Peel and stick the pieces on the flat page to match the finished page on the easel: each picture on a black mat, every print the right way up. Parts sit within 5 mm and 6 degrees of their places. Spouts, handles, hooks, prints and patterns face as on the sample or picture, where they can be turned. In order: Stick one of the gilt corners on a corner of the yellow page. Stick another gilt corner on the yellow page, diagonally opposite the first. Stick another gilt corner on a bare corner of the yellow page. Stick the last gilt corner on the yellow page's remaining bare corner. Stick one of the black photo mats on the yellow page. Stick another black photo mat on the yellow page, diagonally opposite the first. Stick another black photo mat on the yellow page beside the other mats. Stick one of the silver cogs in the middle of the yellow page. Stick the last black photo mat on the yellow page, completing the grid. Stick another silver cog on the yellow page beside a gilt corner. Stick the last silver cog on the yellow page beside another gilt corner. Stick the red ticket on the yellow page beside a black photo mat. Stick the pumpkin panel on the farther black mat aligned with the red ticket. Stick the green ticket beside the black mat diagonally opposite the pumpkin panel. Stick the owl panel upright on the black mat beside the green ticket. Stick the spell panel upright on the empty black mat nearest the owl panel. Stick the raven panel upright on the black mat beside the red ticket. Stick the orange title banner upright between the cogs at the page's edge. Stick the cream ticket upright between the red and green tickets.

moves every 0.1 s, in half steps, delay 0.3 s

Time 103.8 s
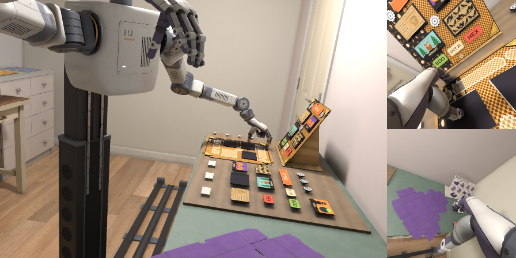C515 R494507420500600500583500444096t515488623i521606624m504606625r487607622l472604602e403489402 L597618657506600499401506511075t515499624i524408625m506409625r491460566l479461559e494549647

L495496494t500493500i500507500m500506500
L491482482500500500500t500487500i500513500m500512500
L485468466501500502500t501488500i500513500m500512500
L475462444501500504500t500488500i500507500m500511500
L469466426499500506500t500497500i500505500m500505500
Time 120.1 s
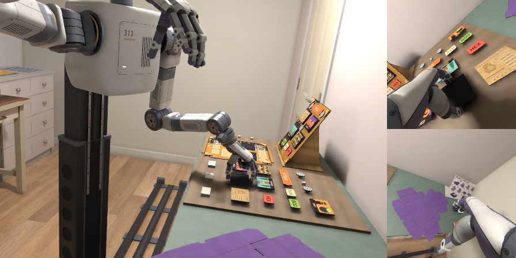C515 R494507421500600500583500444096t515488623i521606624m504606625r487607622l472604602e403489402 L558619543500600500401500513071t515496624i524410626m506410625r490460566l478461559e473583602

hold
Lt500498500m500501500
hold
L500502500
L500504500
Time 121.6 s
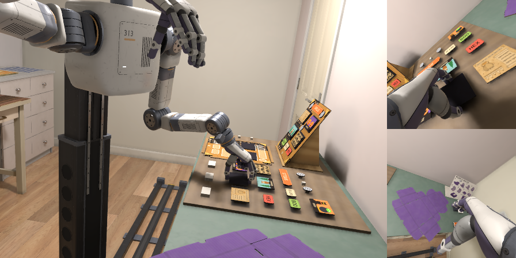C515 R494507421500600500583500444096t515488623i521606624m504606625r487607622l472604602e403489402 L557619543500600500401500513068t515494624i524411625m506411625r491459565l479461558e472583603

L502466562
L500468583m500501500
L500478603
L500488616
L500496623
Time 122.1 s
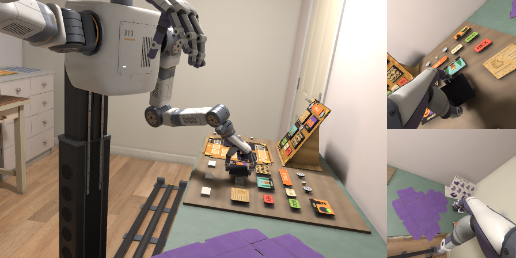C515 R494507421500600500583500444096t515488623i521606624m504606625r487607622l472604602e403489402 L557613552500600500401500513067t515494624i524412625m506412625r491459565l479461558e472581609

L500498626
L500500626
L500500626
L500500623
L500500626
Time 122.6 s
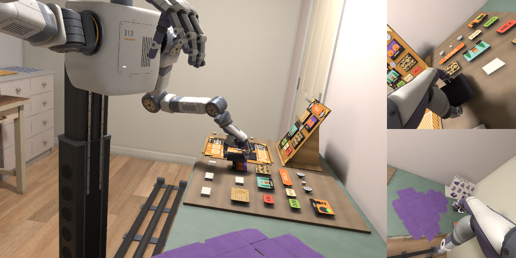C515 R494507421500600500583500444096t515488623i521606624m504606625r487607622l472604602e403489402 L557610580500600500401500513067t515494624i524412625m506412625r491459565l479461558e465569629

L499502618
L501504610e481448535
L501514594e482474513
L501524574e484500495
L499532551e487518482
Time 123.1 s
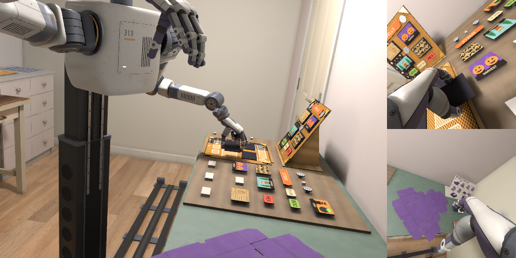C515 R494507421500600500583500444096t515488623i521606624m504606625r487607622l472604602e403489402 L557610610500600500401500513067t515494624i524412625m506412625r491459565l479461558e458552644

L500534530e494520482
L500530513e499516488
L500524503e502510493
Le502506496
L500504500
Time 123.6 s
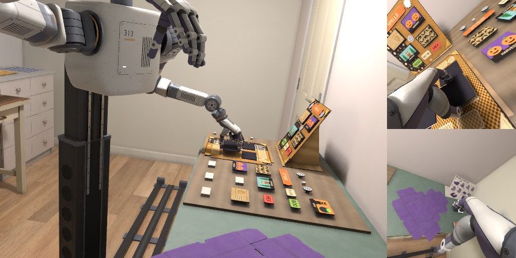C515 R494507421500600500583500444096t515488623i521606624m504606625r487607622l472604602e403489402 L557617624500600500401500513067t515494624i524412625m506412625r491459565l479461558e454551644

hold
hold
L500500500
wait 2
L500502500
L498504501498502501500
Lt500499500
Lt500501500i500499500m500499500
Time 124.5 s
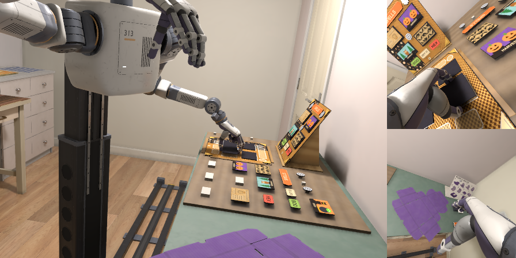C515 R494507421500600500583500444096t515488623i521606624m504606625r487607622l472604602e403489402 L557619625500600500401500513067t515494624i524412625m506412625r491459565l479461558e454552643

Lt500504500i500496500m500496500
hold
Li500498500
Lr500500501l500500501
L500494500i500501500
